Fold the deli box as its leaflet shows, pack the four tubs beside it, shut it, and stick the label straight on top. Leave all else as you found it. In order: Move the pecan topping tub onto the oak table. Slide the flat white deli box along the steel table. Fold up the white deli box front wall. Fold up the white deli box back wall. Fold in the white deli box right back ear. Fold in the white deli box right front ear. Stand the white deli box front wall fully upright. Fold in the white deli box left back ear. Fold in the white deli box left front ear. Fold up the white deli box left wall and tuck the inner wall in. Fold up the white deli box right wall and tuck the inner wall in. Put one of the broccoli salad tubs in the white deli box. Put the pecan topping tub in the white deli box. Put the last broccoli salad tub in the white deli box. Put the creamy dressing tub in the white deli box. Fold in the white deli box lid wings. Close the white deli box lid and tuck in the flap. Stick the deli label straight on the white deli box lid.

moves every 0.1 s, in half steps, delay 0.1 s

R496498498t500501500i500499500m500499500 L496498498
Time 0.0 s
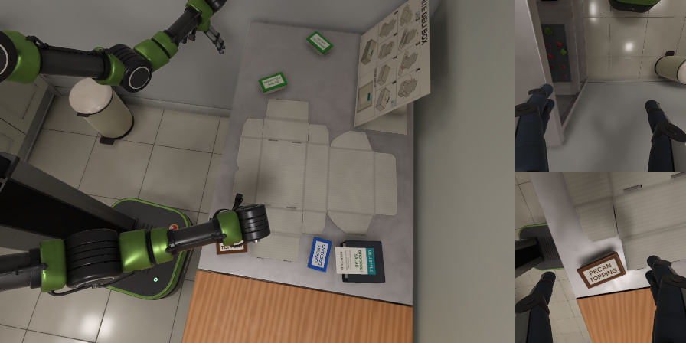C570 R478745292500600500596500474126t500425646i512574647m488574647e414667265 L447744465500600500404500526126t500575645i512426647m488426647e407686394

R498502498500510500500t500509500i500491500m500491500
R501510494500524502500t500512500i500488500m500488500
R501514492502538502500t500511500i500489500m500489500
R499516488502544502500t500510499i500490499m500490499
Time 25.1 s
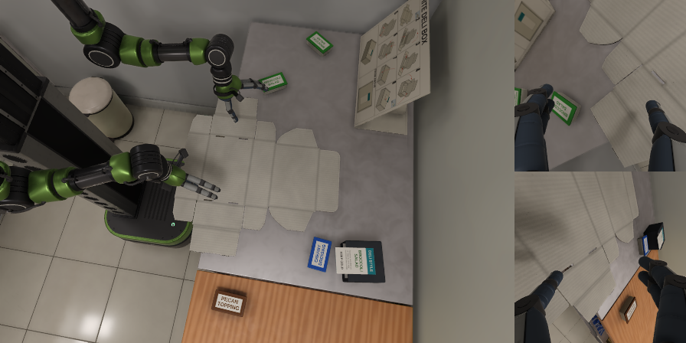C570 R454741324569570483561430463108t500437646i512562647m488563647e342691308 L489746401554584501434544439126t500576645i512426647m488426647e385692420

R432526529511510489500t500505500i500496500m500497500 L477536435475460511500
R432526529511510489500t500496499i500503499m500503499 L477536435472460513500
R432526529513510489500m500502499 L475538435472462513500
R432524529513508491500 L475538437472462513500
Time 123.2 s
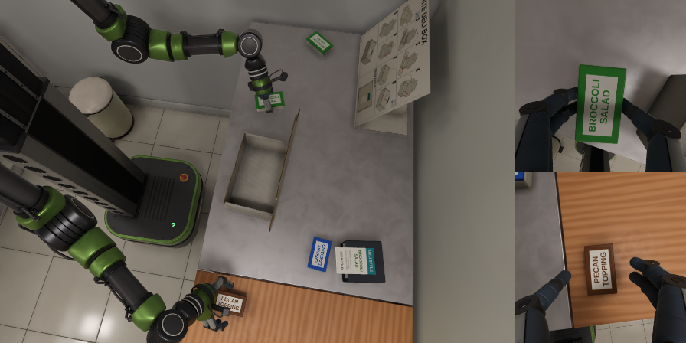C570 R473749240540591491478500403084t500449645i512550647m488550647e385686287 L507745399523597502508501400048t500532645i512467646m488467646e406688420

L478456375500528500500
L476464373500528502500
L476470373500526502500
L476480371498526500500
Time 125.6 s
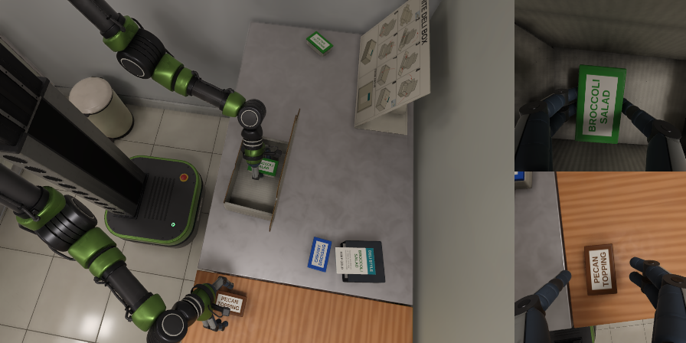C570 R473750240540591491478500403084t500449645i512550647m488550647e385686287 L502763349522598494475500403048t500532645i512467646m488467646e419680402

Lt500501500i500499500m500499500
Lt500502500i500498500m500498500
L498498502t500503500i500497500m500497500
Lt500504500i500496500m500496500
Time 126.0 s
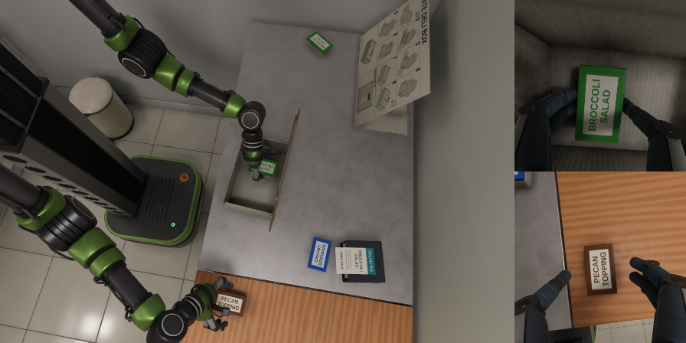C570 R473749240540591491478500403084t500449645i512550647m488550647e385686287 L502764349522597494475500403052t500534645i512465647m488465646e419680402

Lt500509500i500493500m500493500
Lt500507500
Li500496500m500496500
hold
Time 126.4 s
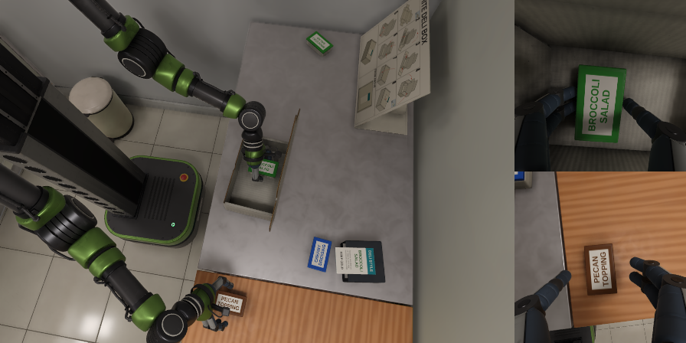C570 R473749240540591491478500403084t500449645i512550647m488550647e385686287 L502764349522597494475500403065t500542645i512459647m488459646e419680402

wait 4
L498498504
hold
hold
L498498504
hold
hold
R502528502 L492454503
R506556505t500505500i500496500m500497500 L487410505
R506572505i500495500m500496500 L483376506
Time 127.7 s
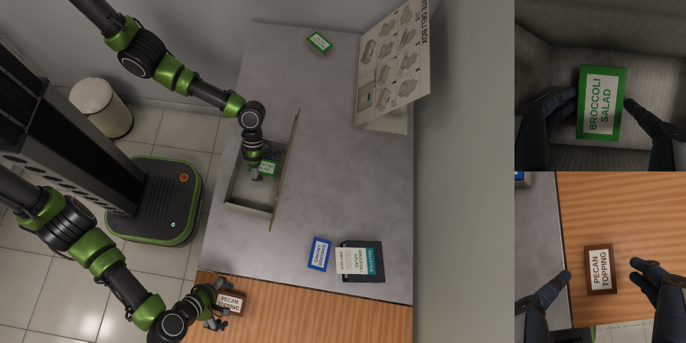C570 R473750240540591491478500403084t500449645i512550647m488550647e385686287 L501763349522597494475500403067t500542645i512458647m488458646e418680403

R502566504 L481372512t500504500i500496500m500496500
R498552502t500503500i500498500 L486394533500496500500t500513500i500488500m500488500
R498538502t500507500i500495500m500495500 L495426562500490500500t500521500i500480500m500480500
R498520502t500507500i500493500m500493500 L508462595500482498500t500522501i500479500m500475500
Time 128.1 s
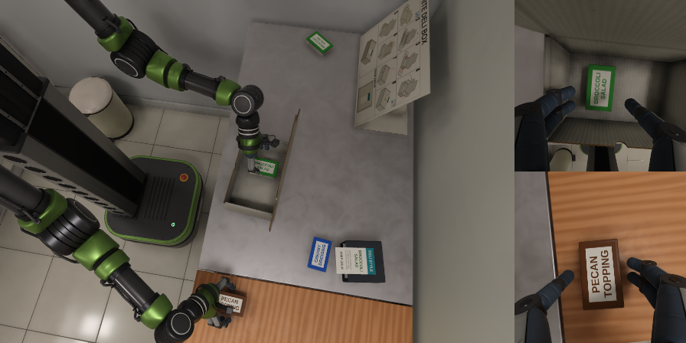C570 R474762240540591491478500403075t500454645i512546647m488546647e388684285 L499743351522597494475500403074t500546645i512455647m488455647e411684406

Rt500512500i500488500m500489500 L513488620502476498500t500516500i500482499
R498502504t500512500i500488500m500488500 L518502633502474496500t500510499
Rt500510500i500488500m500488500 L517510637502472496500t500505500
Rt500505500i500495500m500494500 L517512637501472494500t500503500
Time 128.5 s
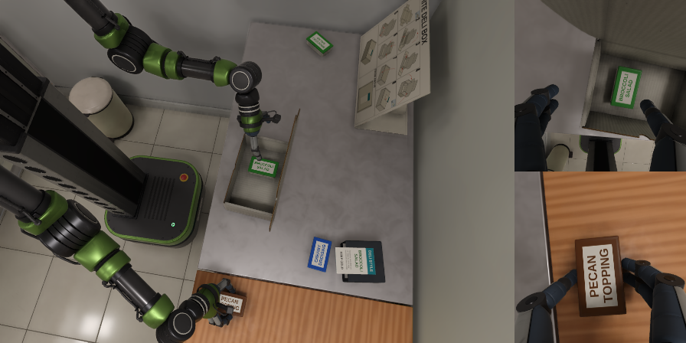C570 R474765240540591491478500403052t500466645i512535647m488537647e389684284 L502739371524597498488501401121t500569645i512432647m488430647e406687414

Rt500499500i500500499m500499500 L517512637503472494500i500499500
Rt500505499i500496499m500497499 L517512637503472494500
Rt500510498i500492499m500493499 L517512637503472494500
Rt500514496i500489498m500491498 L515512636502470496500
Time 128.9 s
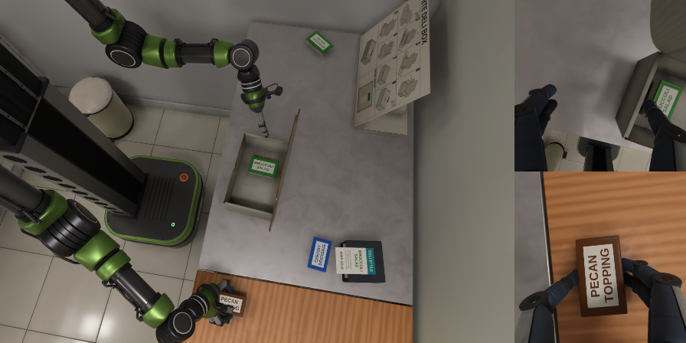C570 R474765240540591491478500403051t500466646i512534647m488535647e389684284 L504741391527596502502501400124t500571646i512430646m488430647e403689418

Rt500513497m500490498 L515512638503470494500
Ri500489498 L515512638503470494500
Rm500490499 L513512638503470494500
Ri500489498 L513512636503470494500
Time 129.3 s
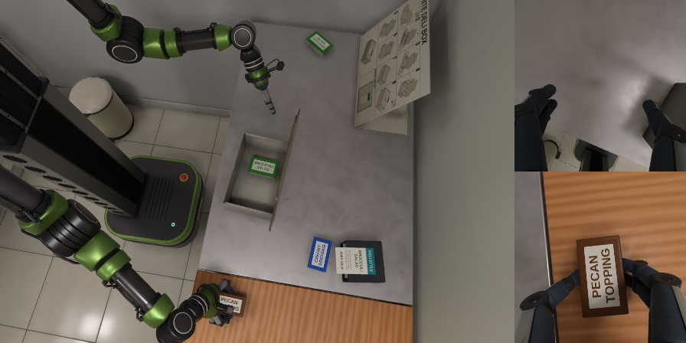C570 R474765240540591491478500403048t500469645i512534647m488534646e389684284 L508743414528596507519502402124t500571646i512430646m488430647e402689423

L513512636503470494500
L513510636505470494500
L513512636505470494500
L513510636503470492500
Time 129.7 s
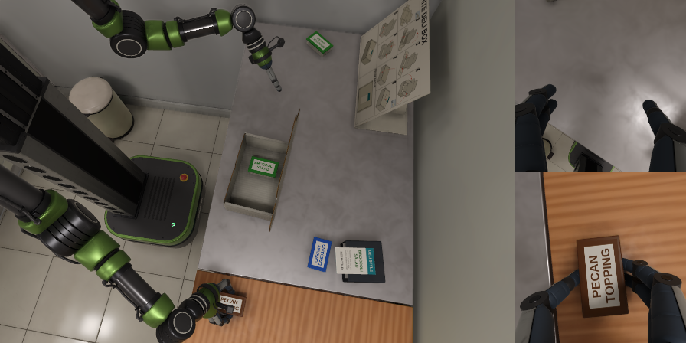C570 R474765240540591491478500403048t500469645i512534647m488534646e389684284 L510745437529595513536502407124t500571646i512430646m488430647e403689427

L513510638503470492500
L511512638503470492500
L511512638503470492500
L509510636503470492500
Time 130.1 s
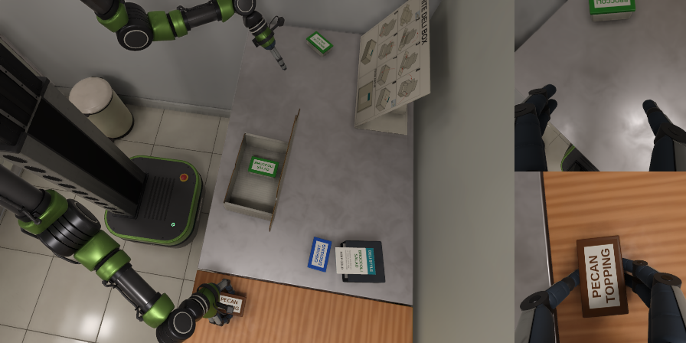C570 R474765240540591491478500403048t500469645i512534647m488534646e389684284 L513748463530593521553501415124t500571646i512430646m488430647e407686435

L510508628503472492500
L506506591503480494500
L502502551
hold
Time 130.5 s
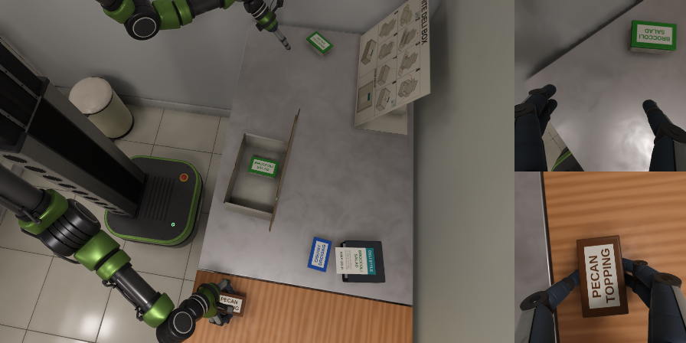C570 R474765240540591491478500403048t500469645i512534647m488534646e389684284 L515749482530592526565500424124t500571646i512430646m488430647e411684441

L498498504
hold
hold
hold
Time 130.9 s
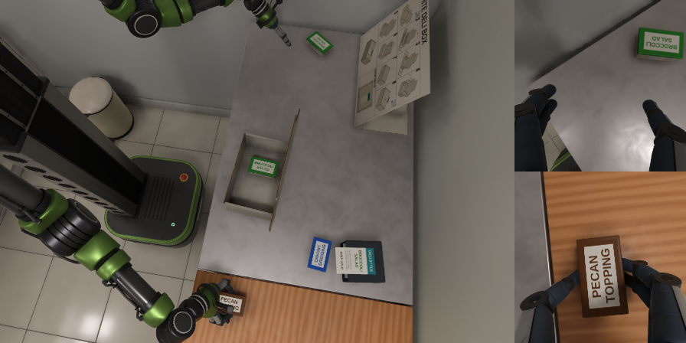C570 R474765240540591491478500403048t500469645i512534647m488534647e389684284 L515749483531591526566500425124t500571646i512430646m488430647e411683441

hold
L498498498
L498498496
hold
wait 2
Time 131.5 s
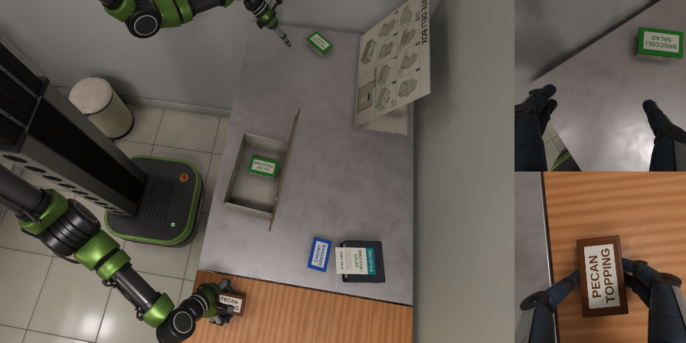C570 R474765240540591491478500403048t500469645i512534647m488534647e389684284 L515749483531591526566500425124t500571646i512430646m488430647e411684441

R500478504
R502456514
R509442545
R515442582
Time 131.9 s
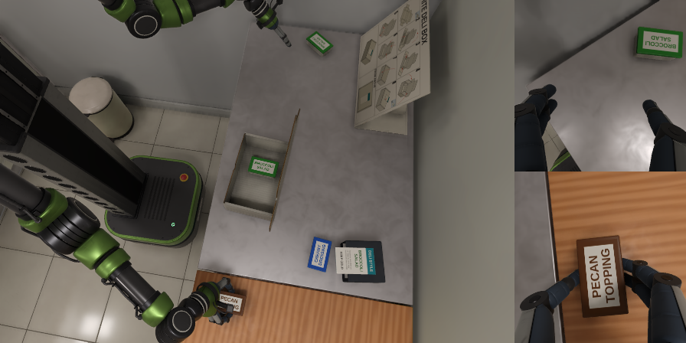C570 R475760243540591491477500403048t500469645i512534647m488534647e387685287 L515749482530591527566500425124t500571646i512430646m488430647e411684441

R520446613
R522448625500500500500
R524450629
R524450629
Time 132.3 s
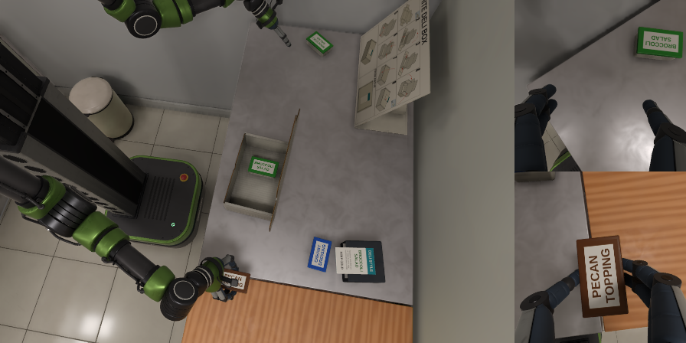C570 R479751262539591490477499403048t500469645i512534647m488534647e381689298 L515749483530591526566500425124t500571646i512430646m488430647e411684441

R524450629
R524452629500502500500
R524454629 L498498500
R524458631
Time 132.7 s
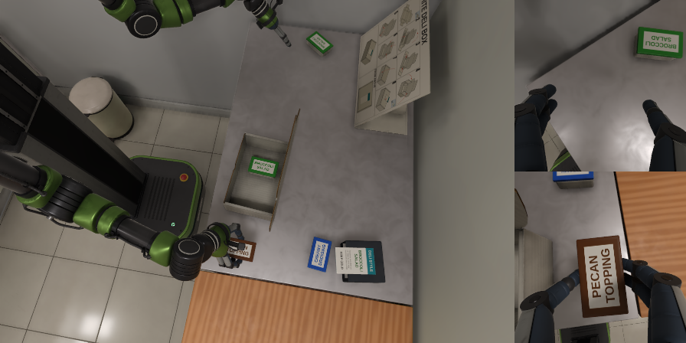C570 R483743284539592489477499403048t500469645i512534647m488534647e377691305 L515749483530591526566500425124t500571646i512430646m488430647e411684441

R523462633
R523470635502502498500
R523476635
R523484635502502498500
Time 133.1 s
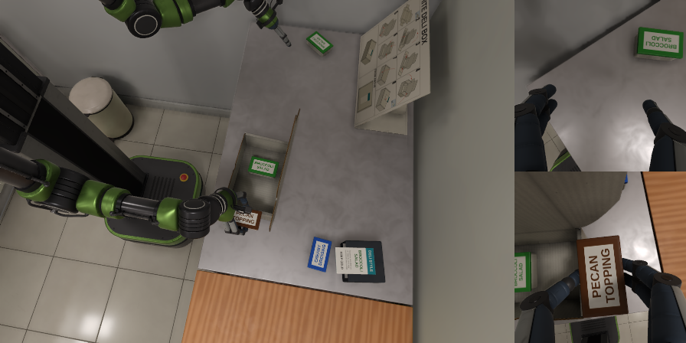C570 R487738303539591489476499403048t500469645i512534647m488534647e376691308 L515749483530591526566500425124t500571646i512430646m488430647e411684441

R521490637502502498500
R520496631
R514498594
hold
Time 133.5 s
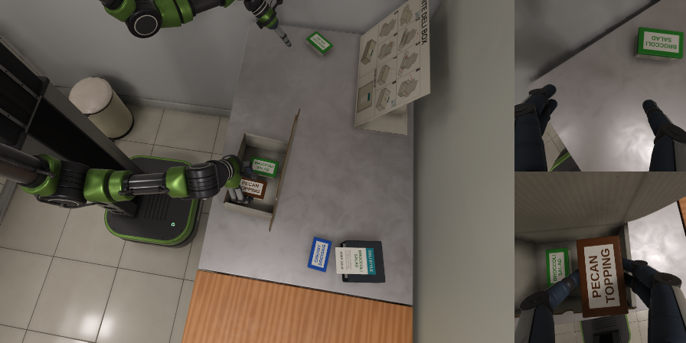C570 R492737328539591489474499403048t500469645i512534647m488534647e379691313 L515749483530592526566500425124t500571646i512430646m488430647e411684441

hold
hold
hold
hold
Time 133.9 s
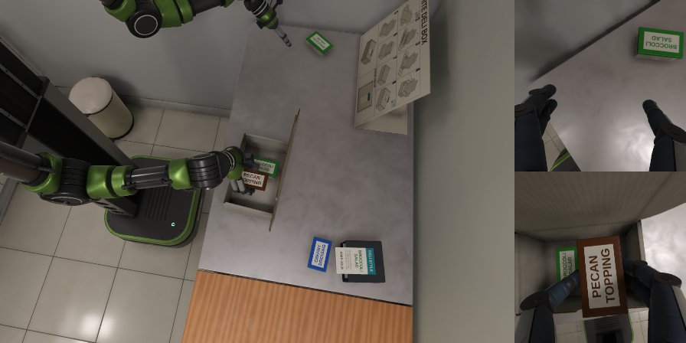C570 R492737330539591490475500403048t500469645i512534647m488534647e379691313 L515749483531591526566500425124t500571646i512430646m488430647e411684441

hold
hold
hold
R498498496
hold
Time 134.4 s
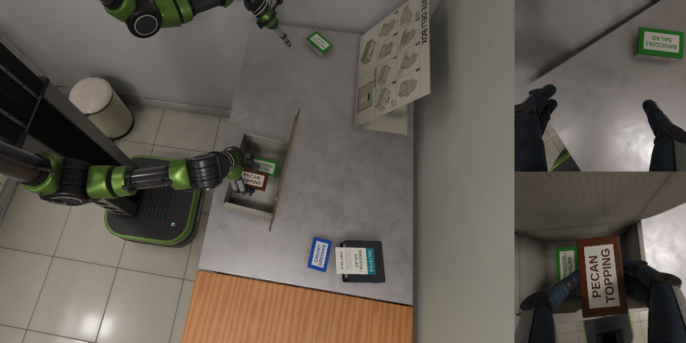C570 R492737330539591490475500403048t500469645i512534647m488534647e379691313 L515749483530592526566500425124t500571646i512430646m488430647e411684441

hold
hold
hold
R502536498
R506572497
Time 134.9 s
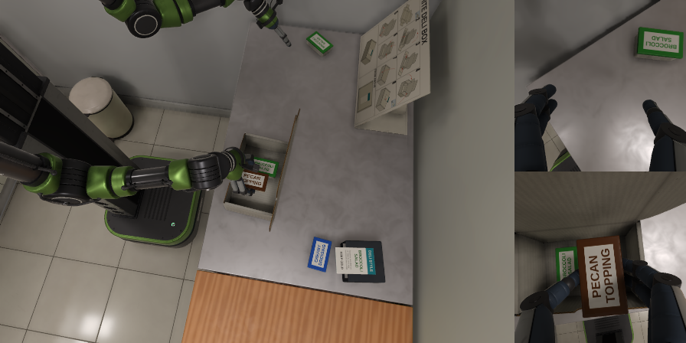C570 R492737329540591490475500403048t500469645i512534647m488534647e379691313 L515749483531592526566500425124t500571646i512430646m488430647e411684441

R508598497
R511600495500502500500
R511594495
R508582497
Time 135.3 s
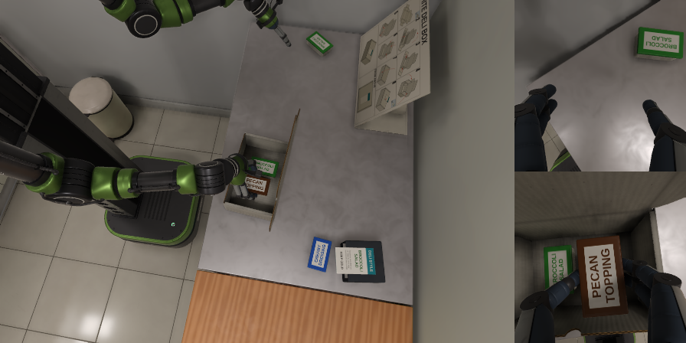C570 R494751329539591490474500403048t500469645i512534647m488534647e382690313 L515749483531592526566500425124t500571646i512430646m488430647e411684441

R504562496
R500544498t500508499i500491499m500492499
R498524498t500503500i500497500m500497500
Rt500499500i500501500m500501500
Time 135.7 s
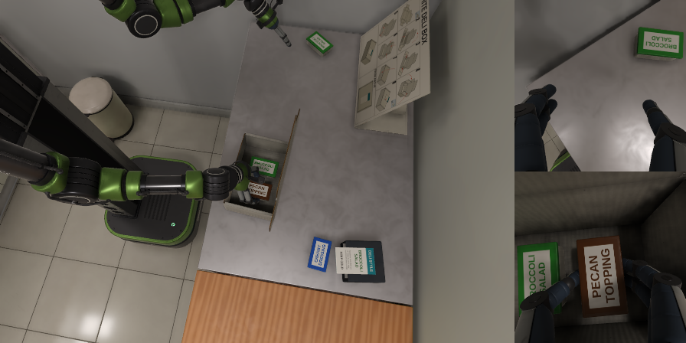C570 R496763329539591489474500403048t500469645i512534647m488534647e385689313 L515749483531592526566500425124t500571646i512430646m488430647e411684441

Rt500498500i500503500m500503500
Rt500497500i500504500m500504500
Rt500497500i500504500m500505500
Rt500490500i500506500m500509500
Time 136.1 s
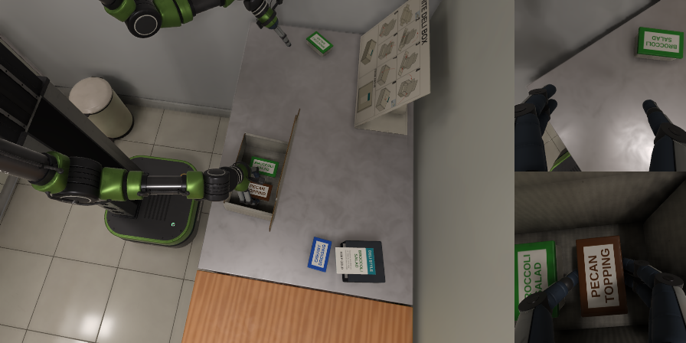C570 R496764329539591489474500403055t500465645i512537647m488536647e386689313 L515749483531592526566500425124t500571646i512430646m488430647e411684441

Rt500492500m500510500
Rm500510500
Rt500497500m500508500
Rm500506500
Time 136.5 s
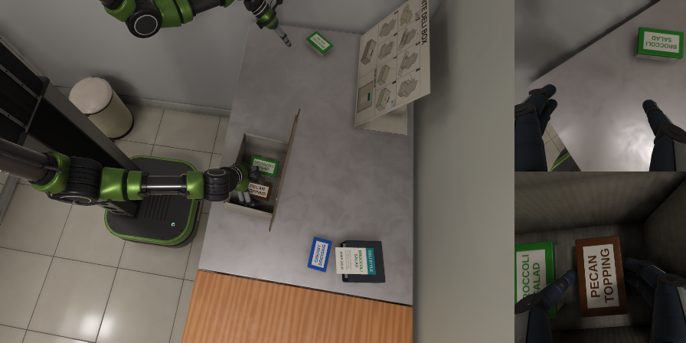C570 R496764329539591489474500403068t500458645i512542647m488545646e386689313 L515749483531592526566500425124t500571646i512430646m488430647e411684441

hold
hold
R492458499t500499500m500501500
R488416501
R484380502m500496500
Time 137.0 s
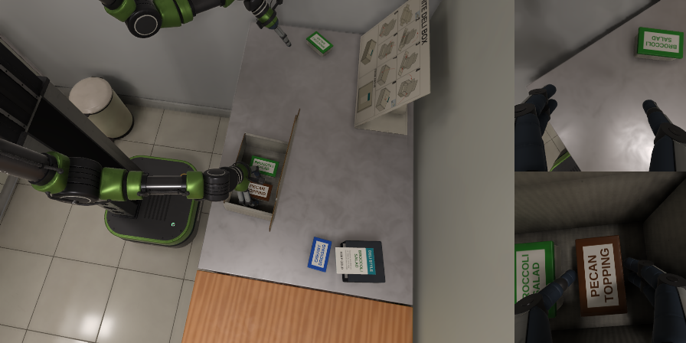C570 R495761329539591489474500403071t500457645i512542647m488548646e384690313 L515750483530592526566500425124t500571646i512430646m488430647e411684441

R480376498t500495500i500506500m500501500
R482392478500498498500t500487500i500514500m500509500
R487420452501498494500t500479500i500522500m500518500
R493454419501498490500t500477500i500520500m500518500
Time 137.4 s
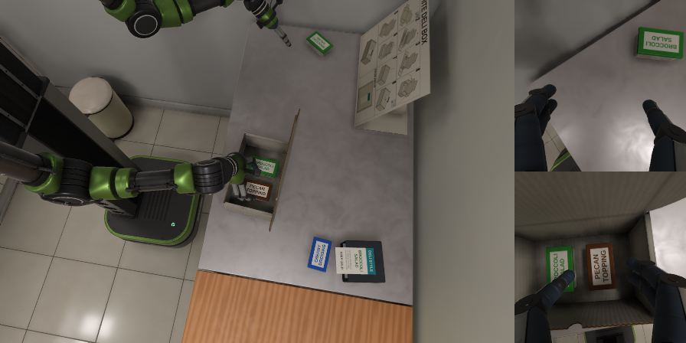C570 R493742328540591490474500403084t500449646i512550647m488551647e379691312 L515749483531592526566500425124t500571646i512430646m488430647e411684441

R496484393501498488500i500517500m500516500
R498502375501496488500
R498510369501496488500
R501512367499496488500m500501500
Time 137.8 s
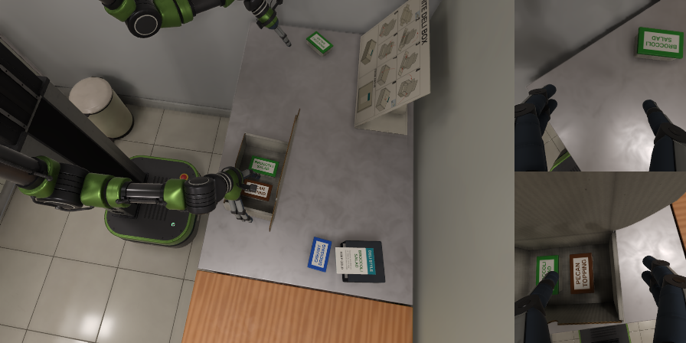C570 R492739310546588491476503403124t500429645i512570647m488570647e377691309 L515749483531592526566500425124t500571646i512430646m488430647e411684441

R503514367497496492500
R506520370494494497500i500499499
R510524372494494503500
R518528373493496509500
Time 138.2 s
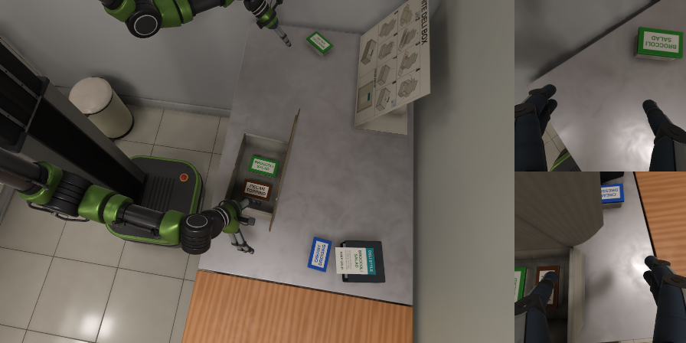C570 R493742289550586492479502402124t500429645i512570647m488570647e382690304 L515749483531591526566500425124t500571646i512430646m488430647e411684441

R526532376494500513500
R536532379498508516500i500501500
R541530388504514517500
R531518421
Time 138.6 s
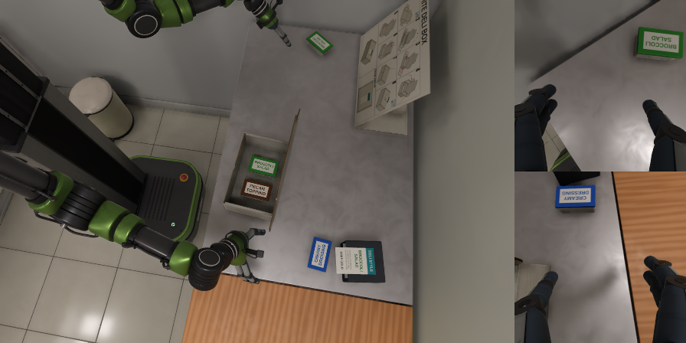C570 R498747268543590490479499402124t500429645i512570646m488570647e396684294 L515749483531591526566500425124t500571646i512430646m488430647e411684441

R517508458503508506500
hold
hold
hold
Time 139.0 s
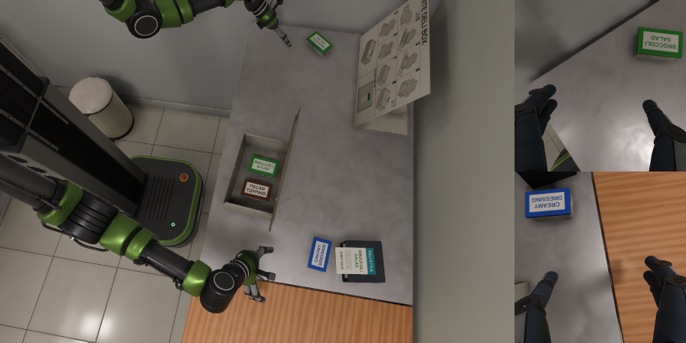C570 R502749260539592490474500403124t500429645i512570646m488570647e400681290 L515749482530591526566500425124t500571646i512430646m488430647e411684441

hold
hold
hold
R500500502
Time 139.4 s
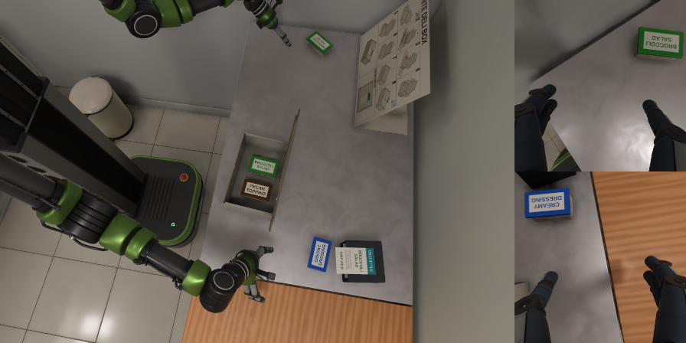C570 R501749261539591489474500403124t500429645i512570646m488570647e400681290 L515749483531591526566500425124t500571646i512430646m488430647e411684441

hold
hold
hold
hold
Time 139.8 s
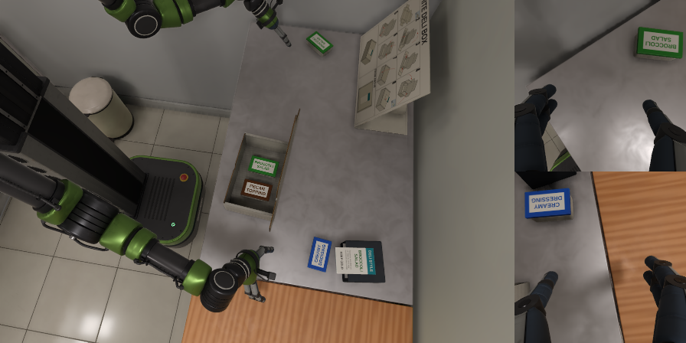C570 R502749261539591489474500403124t500429645i512570646m488570647e400681290 L515749483531591526566500425124t500571646i512430646m488430647e411684441

B503500500
B510501499
B521503498
B532505497
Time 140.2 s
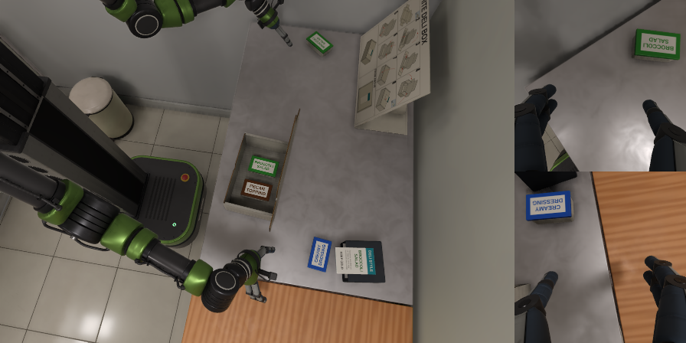C570 R503749260539591489474500403124t500429645i512570646m488570647e402681290 L517749482531591526565500424124t500571646i512430646m488430647e413684440

B540506497
B545506496
B547506496
B546506496
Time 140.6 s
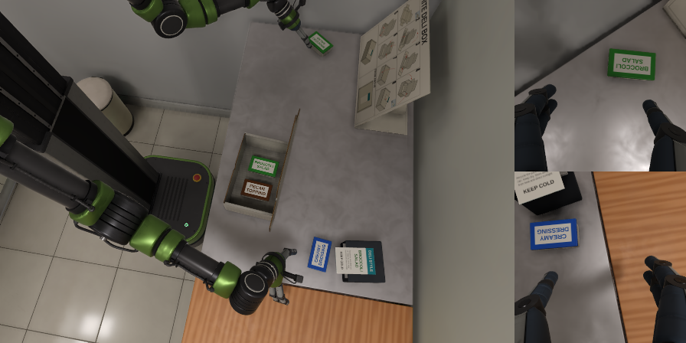C570 R522750259539592489473500404124t500429645i512570646m488570647e418680289 L538750480531592526565500424124t500571646i512430646m488430647e431683440

B541506496
B535505497
B527503498
B517502499
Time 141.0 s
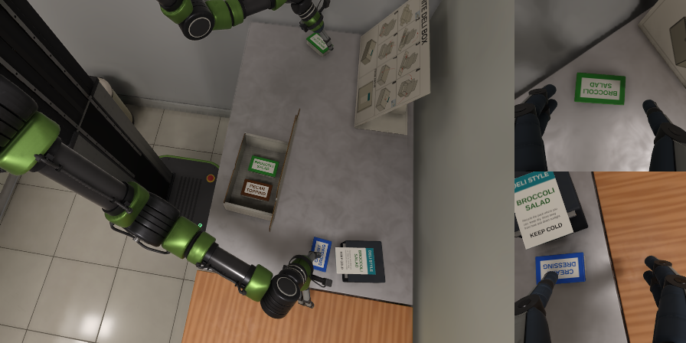C570 R539750257539592488472500404124t500429645i512570646m488570647e438681288 L558750478531592526564500423124t500571646i512430646m488430647e452684438

hold
hold
hold
hold
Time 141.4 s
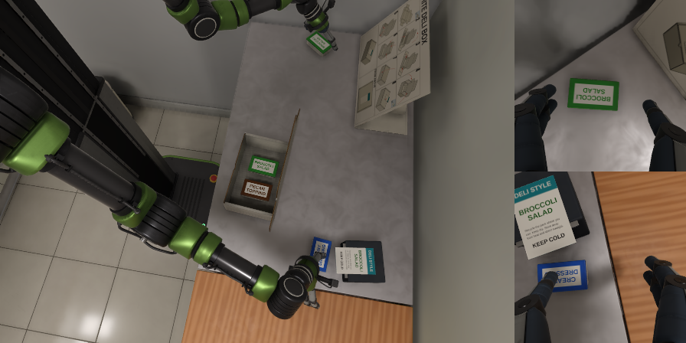C570 R540749256539591488472500404124t500429645i512570646m488570647e439681288 L559749478531591526564500423124t500571646i512430646m488430647e454684438

hold
hold
R512502538 L505530513
R518500576 L501556524500498500500t500496500i500505500m500504500
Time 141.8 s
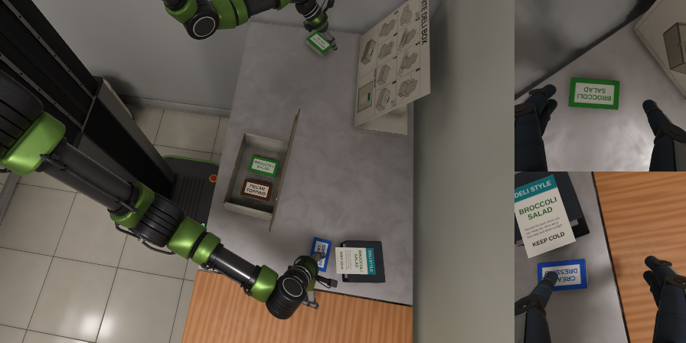C570 R540750257539591488472500404124t500429645i512570646m488570647e440680288 L559750478531591526564500423124t500571646i512430646m488430647e454683438

R522500609 L495572526t500495500m500505500
R524498613 L496570518
R517498582 L495558508t500497501i500503501m500502501
R509500543 L498542500t500501500i500501500m500500499
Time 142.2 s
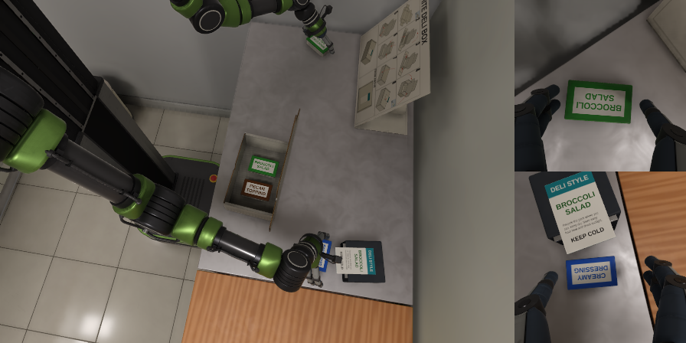C570 R545750275538592488472500404124t500429645i512570646m488570647e439683295 L559762482531592526564500424114t500566646i512435647m488435647e459680442

R503500512 L498524498t500499500i500499500m500501500
Li500499500
Lt500499500
Lt500497500i500504500m500505501
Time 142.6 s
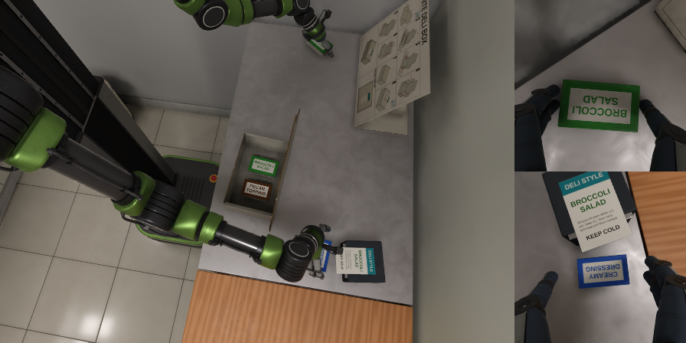C570 R545750276539592488472500404124t500429645i512570646m488570647e439683296 L560765482531591526564500424114t500566646i512435647m488434646e461679443

Lt500489500i500512500m500513501
hold
Lt500490499i500511499m500513500
Lt500498500i500504500m500513501
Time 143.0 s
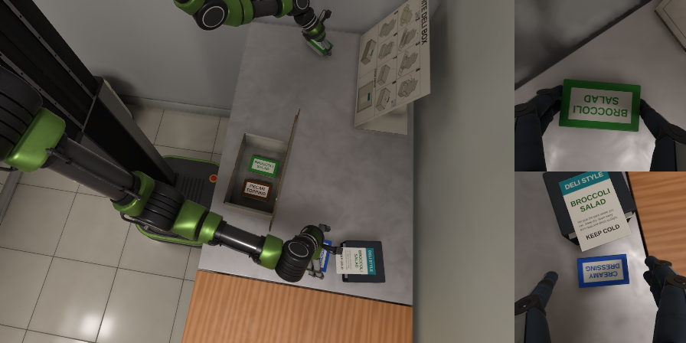C570 R545750276539591488472500404124t500429645i512570646m488570647e439683296 L559765482531591526564501424097t500556646i512445647m488440646e461679443

Li500501500m500502501
Lt500495501i500505501m500503501
Lt500488501i500509501m500506502
L496502498t500487501i500510501m500509502
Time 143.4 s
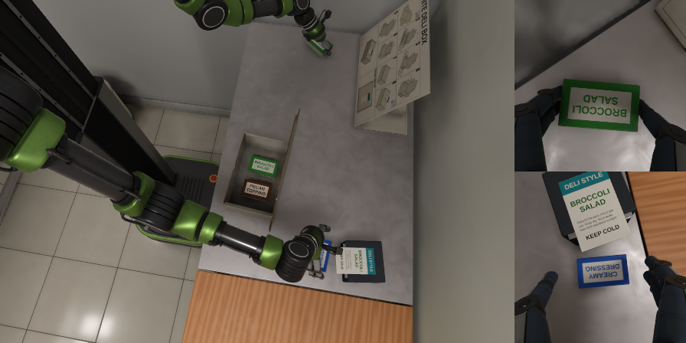C570 R545750276539591489472500404124t500429645i512570646m488570647e439683296 L560765482530591527564501424093t500555646i512446647m488442646e461679443

Lt500488500i500513500m500511501
Li500515501m500512501
Li500516500
Li500516500
Lt500491500
